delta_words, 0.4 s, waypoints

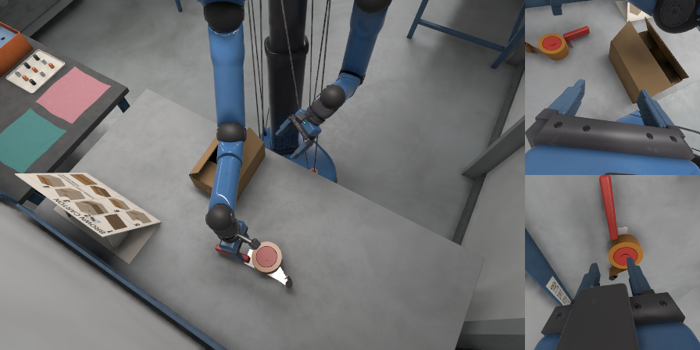R -118 1071 244, 17 97 -16, 33 9 94, 50. L 38 988 586, -63 71 -32, -46 0 89, 94. Base. Camera 1239, -4 90 43, 100 5 0

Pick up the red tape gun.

R right 1 down 14 L down 14
